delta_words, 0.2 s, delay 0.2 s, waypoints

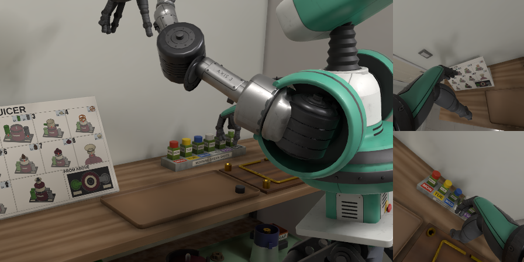R 131 532 1779, 0 100 1, -66 -1 75, 42, tips 15 18 124, 24 75 125, 6 75 125, -10 41 64, -21 39 59. L -164 144 1415, 0 100 0, 88 0 -48, 96, tips 15 12 123, 21 -106 124, 4 -106 125, -13 -107 122, -28 -104 102. Base. Camera 637, 1 27 96, 100 -4 0

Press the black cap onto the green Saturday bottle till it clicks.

R right 17 down 22 near 103 tipright 1 open 1t500500500i500500500m500501500r500500501l500500500 L right 0 tipaway 0 B500500500
